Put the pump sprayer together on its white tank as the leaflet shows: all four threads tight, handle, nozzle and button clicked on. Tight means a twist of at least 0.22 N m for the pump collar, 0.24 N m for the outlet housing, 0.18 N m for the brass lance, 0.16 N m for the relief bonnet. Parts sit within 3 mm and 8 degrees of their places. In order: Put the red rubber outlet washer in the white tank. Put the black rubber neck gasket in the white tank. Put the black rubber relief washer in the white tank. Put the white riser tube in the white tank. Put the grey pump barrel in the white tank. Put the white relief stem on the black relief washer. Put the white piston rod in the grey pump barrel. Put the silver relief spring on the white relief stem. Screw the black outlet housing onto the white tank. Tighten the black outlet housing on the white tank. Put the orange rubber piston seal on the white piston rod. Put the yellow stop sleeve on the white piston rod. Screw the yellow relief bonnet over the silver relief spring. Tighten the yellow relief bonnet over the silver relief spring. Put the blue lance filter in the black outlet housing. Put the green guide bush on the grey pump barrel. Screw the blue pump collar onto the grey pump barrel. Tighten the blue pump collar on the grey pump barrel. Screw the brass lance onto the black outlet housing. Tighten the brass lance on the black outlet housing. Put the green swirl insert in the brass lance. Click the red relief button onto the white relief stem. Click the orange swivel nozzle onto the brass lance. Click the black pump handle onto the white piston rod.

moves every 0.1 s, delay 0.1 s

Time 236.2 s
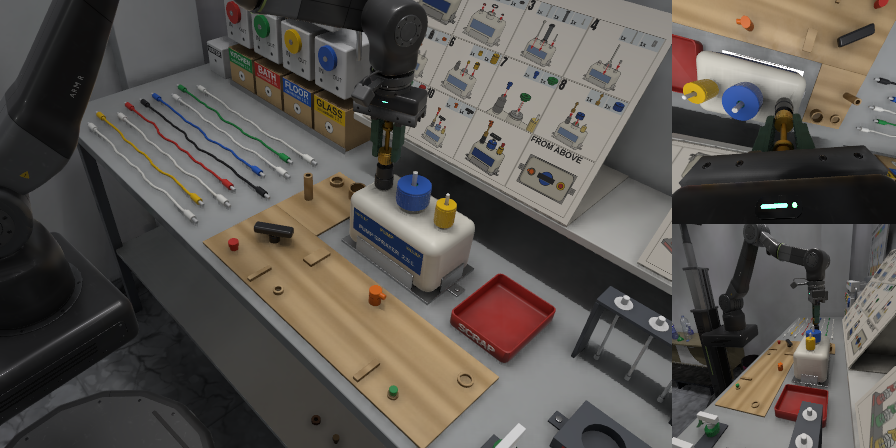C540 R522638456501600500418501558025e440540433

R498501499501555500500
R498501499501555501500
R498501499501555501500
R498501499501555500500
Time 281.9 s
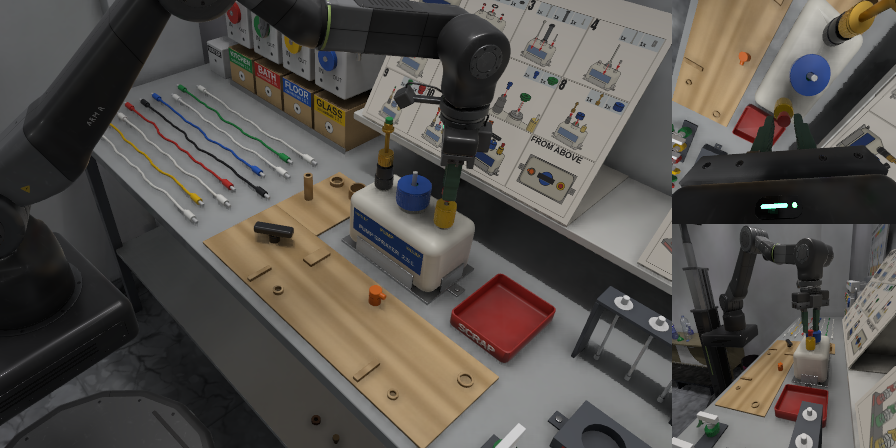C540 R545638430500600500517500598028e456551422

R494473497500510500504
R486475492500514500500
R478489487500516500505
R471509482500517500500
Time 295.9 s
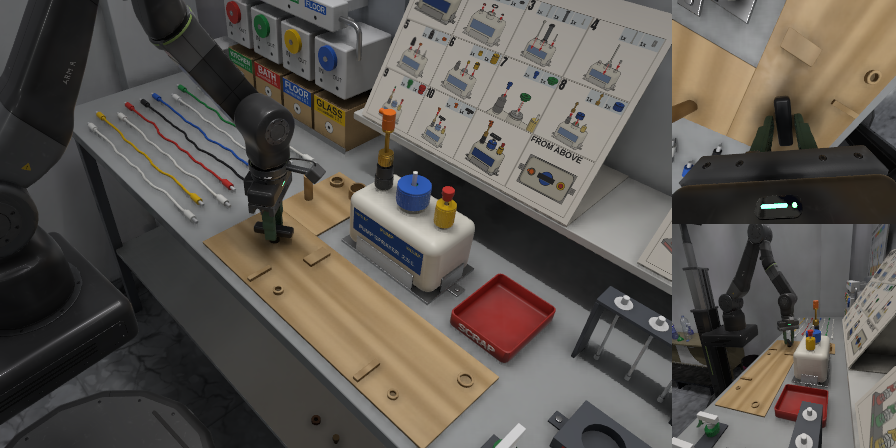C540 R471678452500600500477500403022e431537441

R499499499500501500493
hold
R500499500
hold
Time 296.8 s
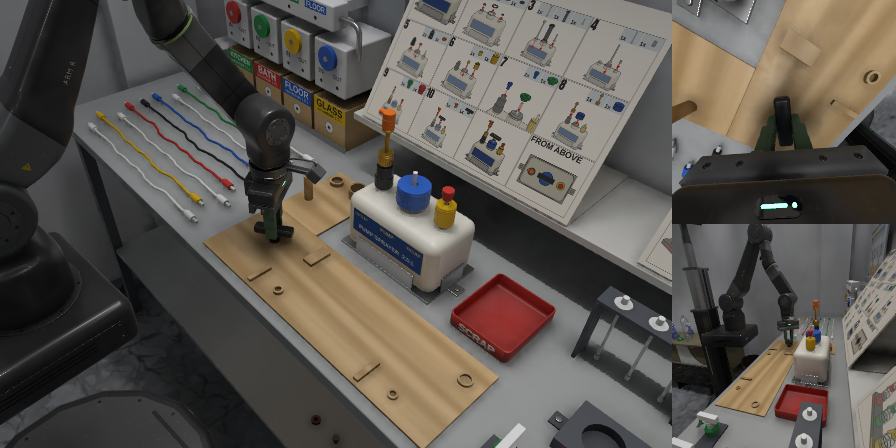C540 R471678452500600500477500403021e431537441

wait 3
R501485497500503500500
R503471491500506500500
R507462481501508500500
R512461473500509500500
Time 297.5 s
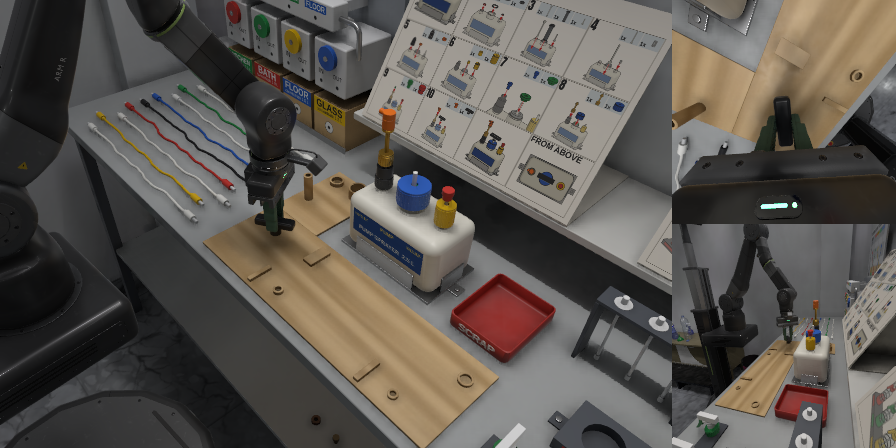C540 R472670449500600500472500404021e427533437

R518461470500510500500
R523462471499510500500
R528463475499510500500
R534464482500511500500
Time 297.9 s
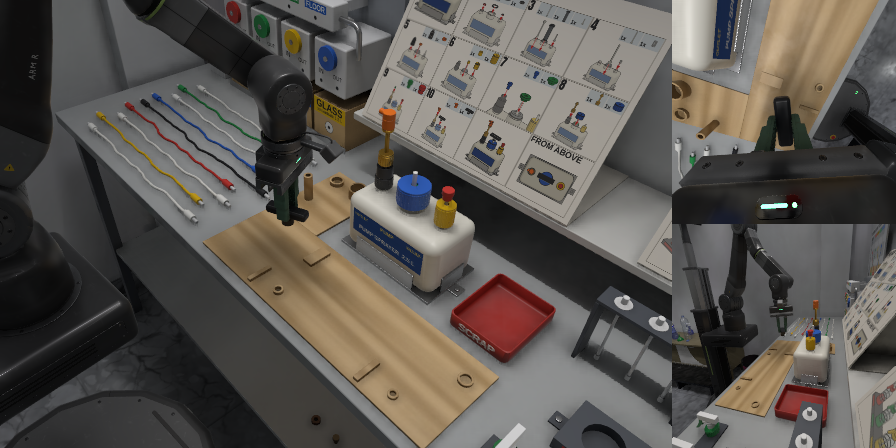C540 R481654437500600500458500409021e422526425

R539467491500511500500
R543471498499511500500
R545475505499510500500
R546477510500510499500
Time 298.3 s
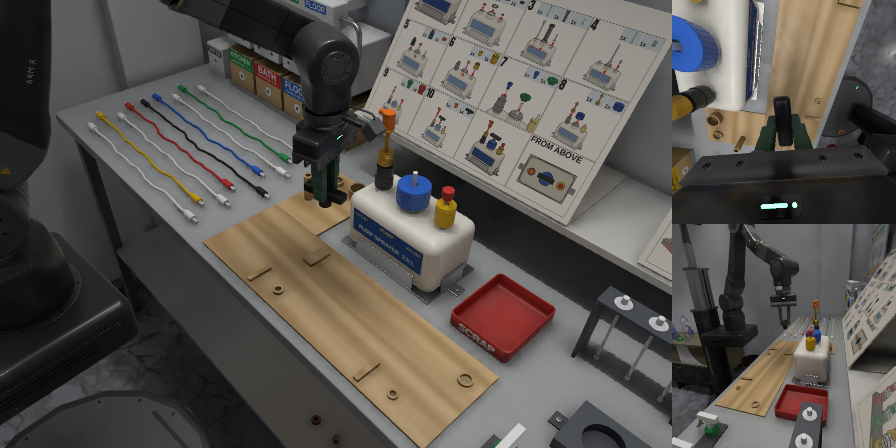C540 R498641434499600500444500417021e424526420

R546478513500509499500
R546478513500509500500
R546478513500509500500
R544479512500509499500
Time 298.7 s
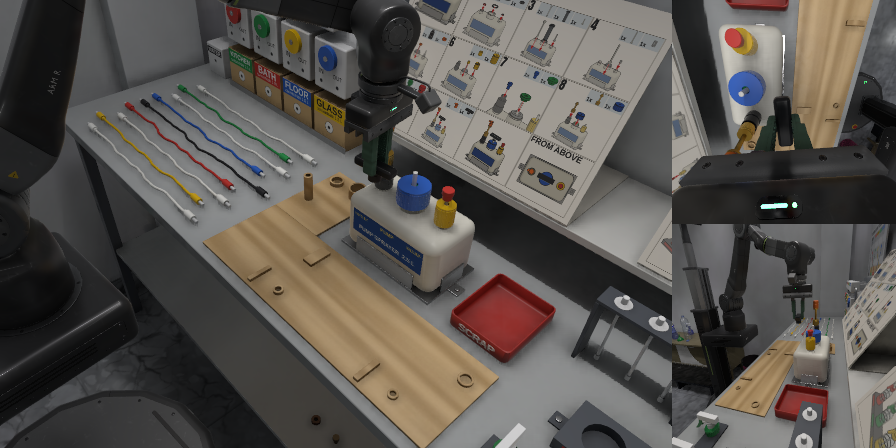C540 R521630440499600500432499427021e437535424

R536482510500508499500
R527486507501506499500
R514492504
hold
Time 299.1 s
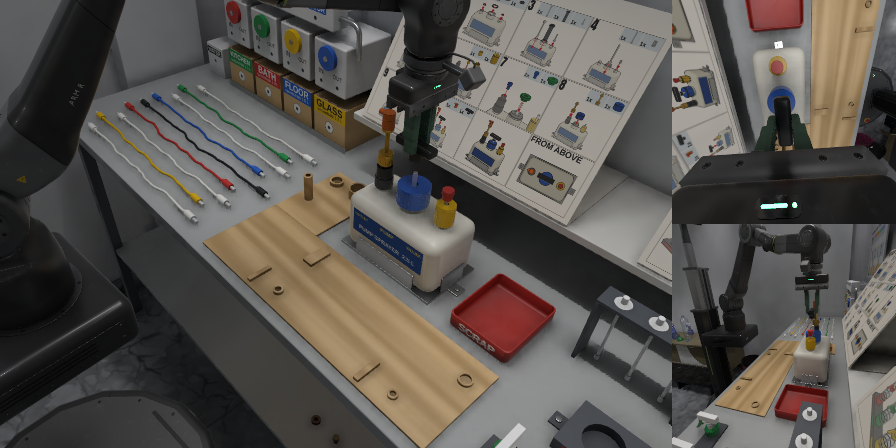C540 R533625443500600500426500433021e444540426

R499499501500500500500
hold
hold
R498499500
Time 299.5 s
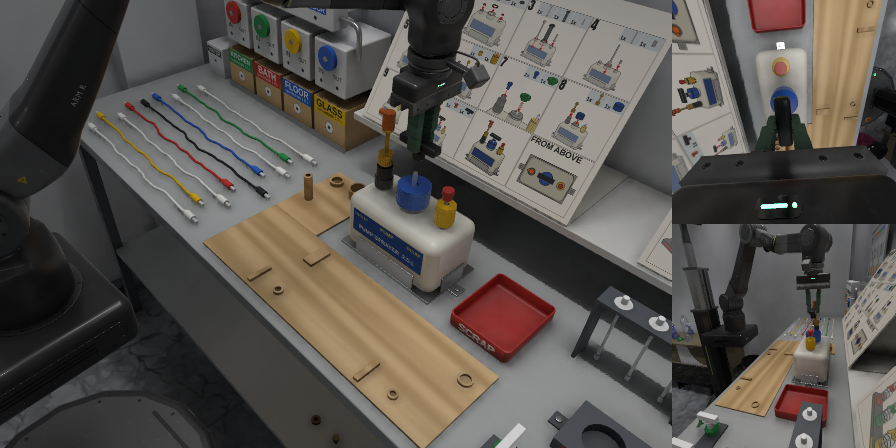C540 R533625443500600500425500433021e445541426

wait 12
R498508500
R498517500
R498518501
R498513500
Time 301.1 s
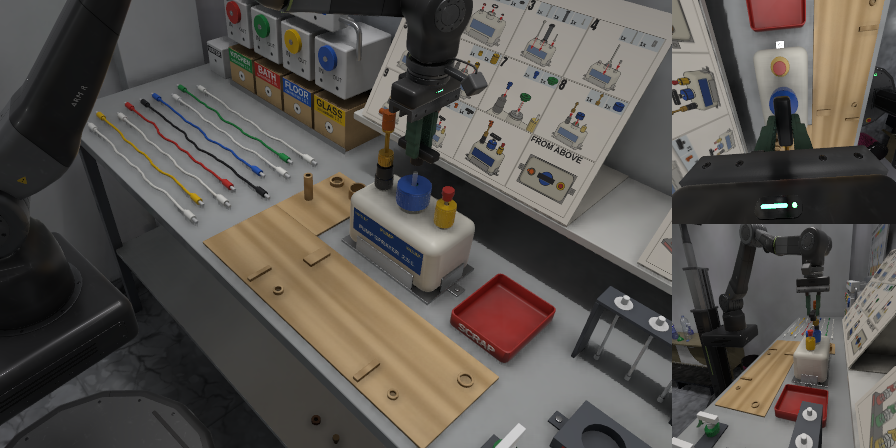C540 R533628443500600500425500433021e446542427

R498509500
R499507500
R499507500
R499507500499500500500
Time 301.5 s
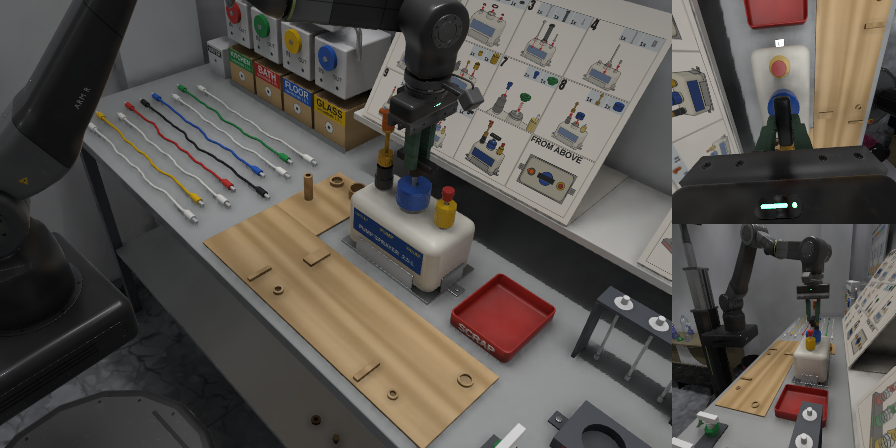C540 R533634443500600500426500433021e447543427

R498507500
R498505500
R498504500
hold
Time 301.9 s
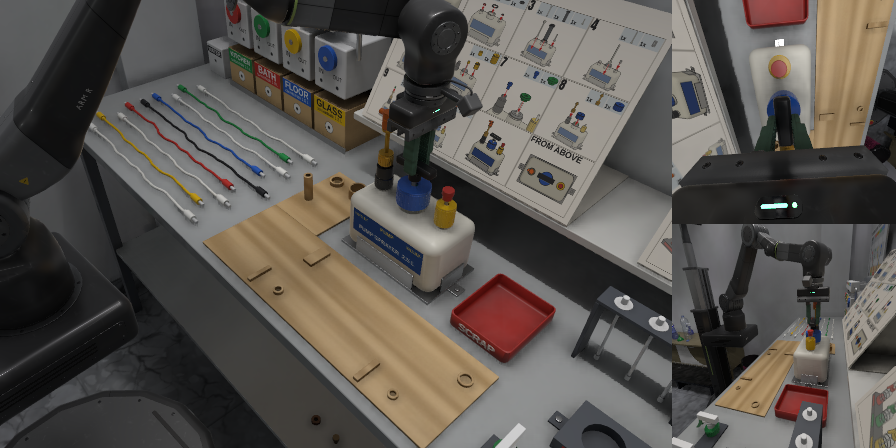C540 R533636443500600500426500433021e448544428

hold
R499493500
R499483500
R498475499
R498476499
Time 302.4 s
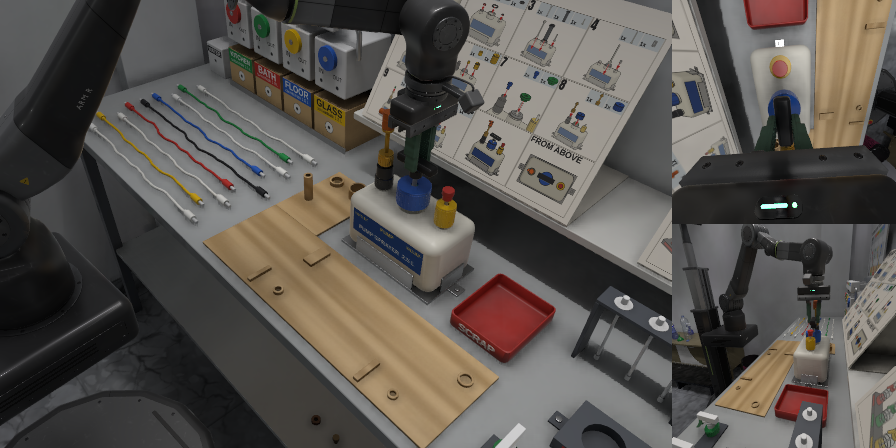C540 R533633443500600499426499433021e447543428

R498485500
hold
hold
R499499500
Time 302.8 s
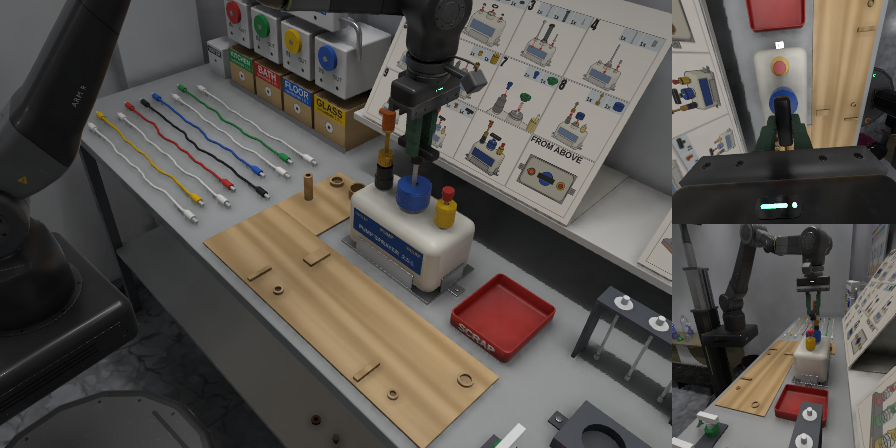C540 R533627443500600500426499433021e445542427

R499500500
R499508500
R499516500
R498518500
R498515500
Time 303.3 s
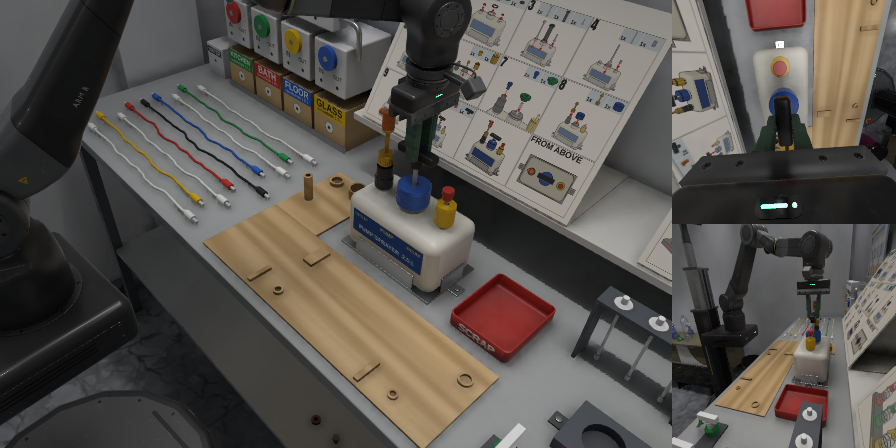C540 R533632443500600500426499433021e447543427

R498510500
R499506500
hold
hold
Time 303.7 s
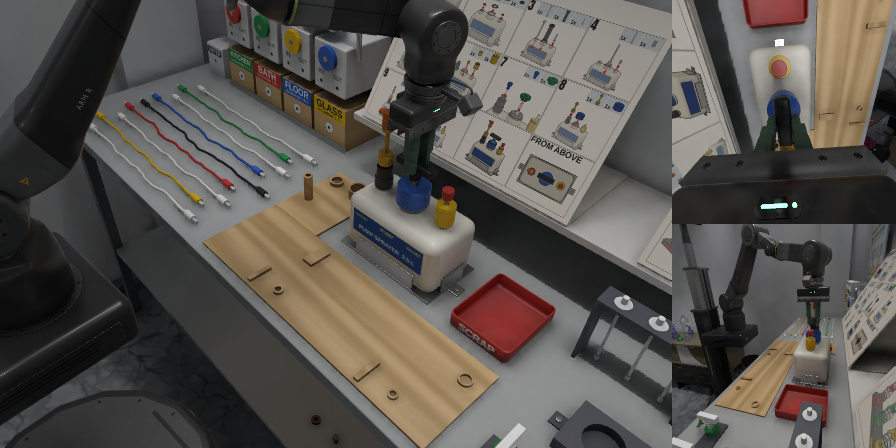C540 R533636443500600500426499433021e448544428

R498500500500500500514
R498500500500500500509
hold
hold
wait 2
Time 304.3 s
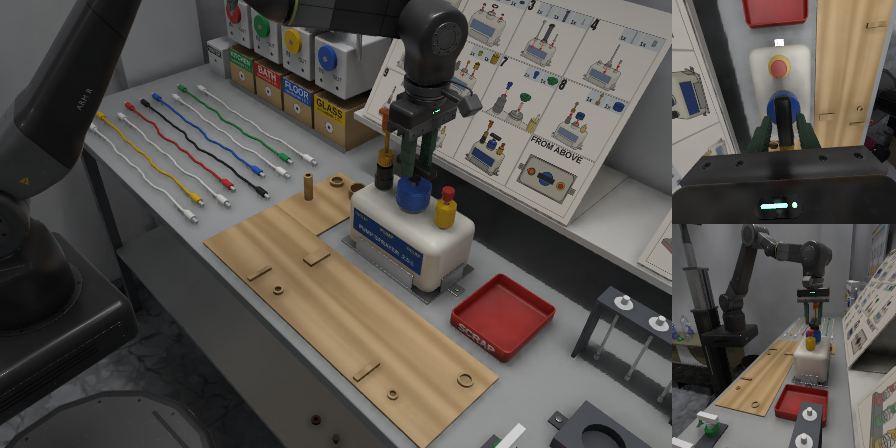C540 R533636443500600500426499433030e448544428

hold
hold
R498485498500500500509
R494471495500500500529
R484464487
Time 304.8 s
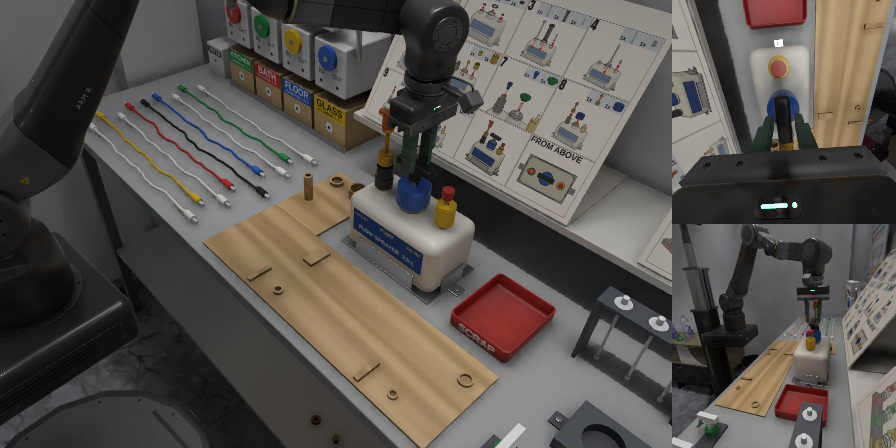C540 R533632443499600500426499433030e447543427

R474468478500500500540
R466476470500500499540
R462484466500500500540
R461487466500500500522
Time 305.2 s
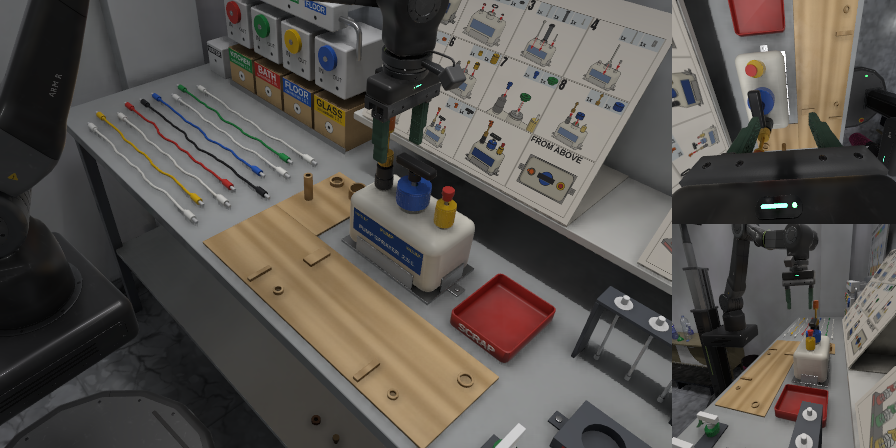C540 R521621433500600500425500433070e436533421

R463488468500500500530
R468490473
R476493479
R487496489
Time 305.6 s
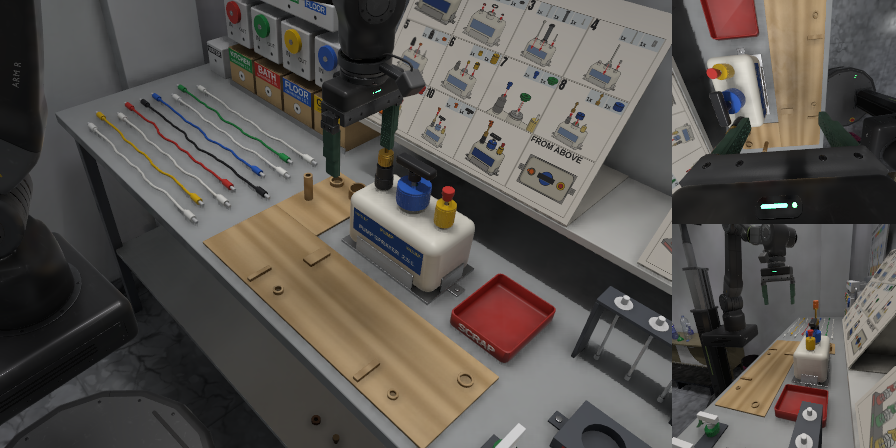C540 R507616420501600500425501433100e422524413

R495498497
hold
hold
hold
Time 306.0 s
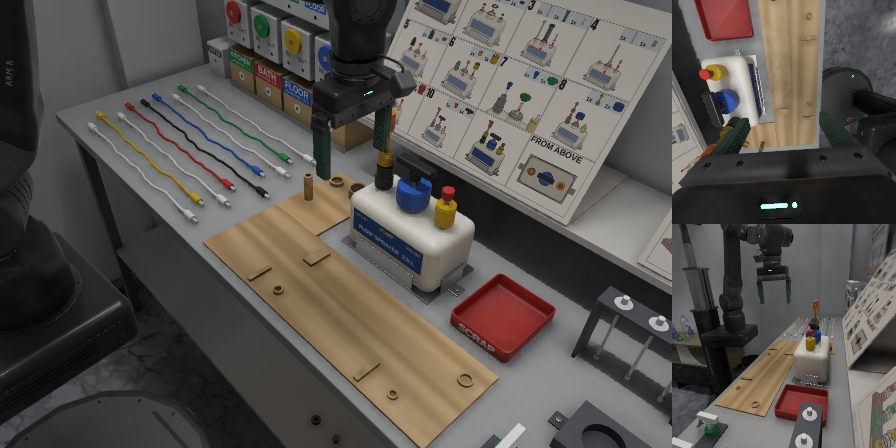C540 R505616418500600500425500433100e419523412

hold
hold
hold
hold
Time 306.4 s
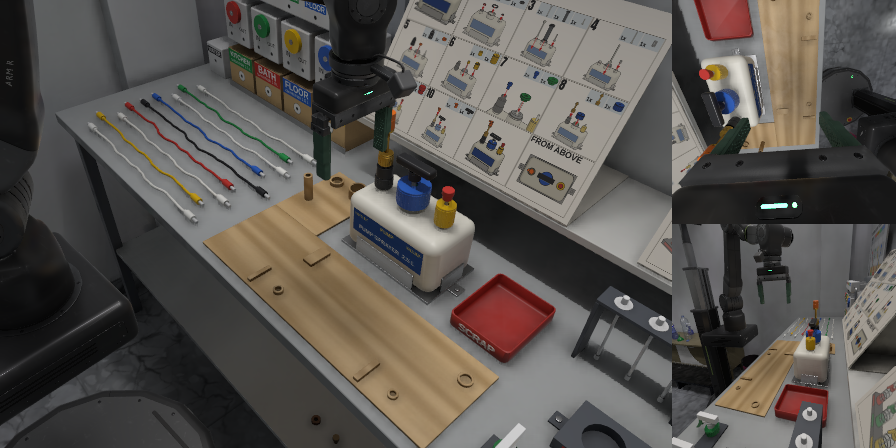C540 R505616418500600500425500433100e419523412

hold
hold
hold
hold
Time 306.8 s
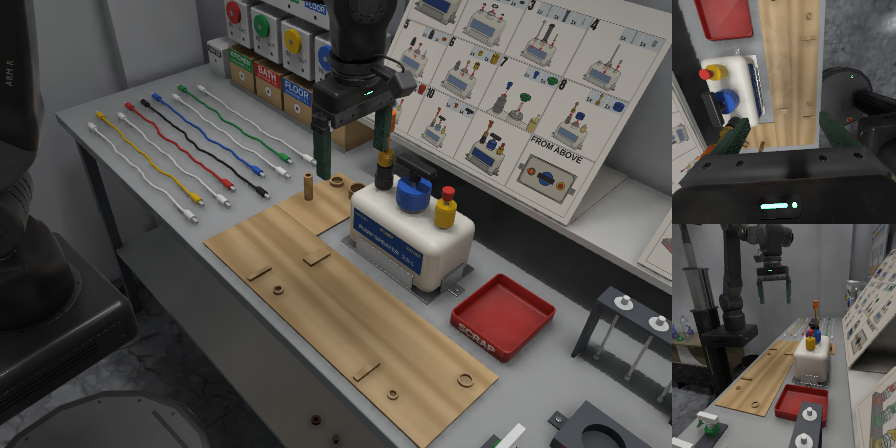C540 R505616418500600500425500433100e419523412

done
